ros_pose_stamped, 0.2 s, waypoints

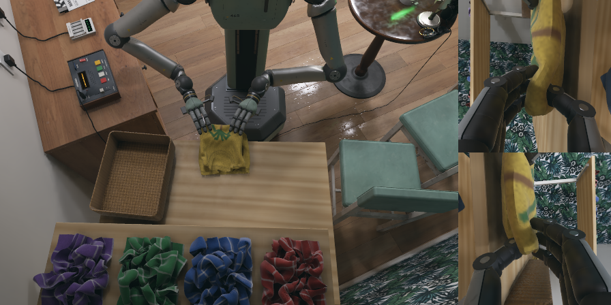R 499 -182 815, 90 42 -8, 7 3 100, 5, tips 0 -16 146, 23 3 147, 0 7 148, -23 1 146. L 502 -46 811, 90 -43 -9, -9 4 -100, 7, tips 0 15 146, 23 -3 147, 0 -10 148, -23 -7 147. Base. Camera 1088 -35 2008, -38 -3 -93, -2 100 -3
right_pose: {position: {x: 0.4991, y: -0.1815, z: 0.8153}, orientation: {x: 0.395, y: 0.618, z: 0.574, w: 0.364}}
right_gripper: {position: 0.0053}
right_thumb: {thumb_x: 0.0000, thumb_y: -0.0162, thumb_z: 0.1457}
right_index: {index_x: 0.0230, index_y: 0.0026, index_z: 0.1467}
right_middle: {middle_x: 0.0000, middle_y: 0.0068, middle_z: 0.1483}
right_ring: {ring_x: -0.0230, ring_y: 0.0011, ring_z: 0.1459}
left_pose: {position: {x: 0.5016, y: -0.0464, z: 0.8109}, orientation: {x: -0.396, y: 0.625, z: -0.569, w: 0.359}}
left_gripper: {position: 0.0074}
left_thumb: {thumb_x: 0.0000, thumb_y: 0.0152, thumb_z: 0.1456}
left_index: {index_x: 0.0230, index_y: -0.0030, index_z: 0.1471}
left_middle: {middle_x: 0.0000, middle_y: -0.0100, middle_z: 0.1476}
left_ring: {ring_x: -0.0230, ring_y: -0.0075, ring_z: 0.1467}
base: {forward: 0.0000, left: 0.0000, turn_left: 0.000}

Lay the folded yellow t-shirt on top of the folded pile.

right_pose: {position: {x: 0.5079, y: -0.1813, z: 0.8414}, orientation: {x: 0.394, y: 0.618, z: 0.575, w: 0.364}}
right_gripper: {position: 0.0000}
right_thumb: {thumb_x: 0.0000, thumb_y: -0.0003, thumb_z: 0.1393}
right_index: {index_x: 0.0230, index_y: -0.0045, index_z: 0.1434}
right_middle: {middle_x: 0.0000, middle_y: -0.0041, middle_z: 0.1436}
right_ring: {ring_x: -0.0230, ring_y: -0.0030, ring_z: 0.1441}
left_pose: {position: {x: 0.5095, y: -0.0462, z: 0.8361}, orientation: {x: -0.395, y: 0.625, z: -0.570, w: 0.359}}
left_gripper: {position: 0.0000}
left_thumb: {thumb_x: 0.0000, thumb_y: -0.0008, thumb_z: 0.1387}
left_index: {index_x: 0.0230, index_y: 0.0061, index_z: 0.1428}
left_middle: {middle_x: 0.0000, middle_y: 0.0002, middle_z: 0.1433}
left_ring: {ring_x: -0.0230, ring_y: -0.0003, ring_z: 0.1435}
base: {forward: 0.0002, left: 0.0000, turn_left: 0.000}
